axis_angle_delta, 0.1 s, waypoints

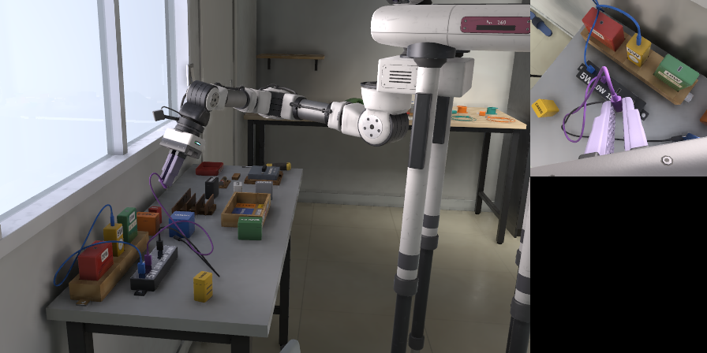R 661 389 1034, 19 47 -86, 93 -37 0, 11. Base. Camera -95 1400 1400, 42 -86 -27, -90 -44 1

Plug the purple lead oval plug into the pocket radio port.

position: 2.8 -0.3 0.4; rotation: 0.55 -0.15 0.82 9.8; gripper: 0.0
base: 0.0 0.0 0.0
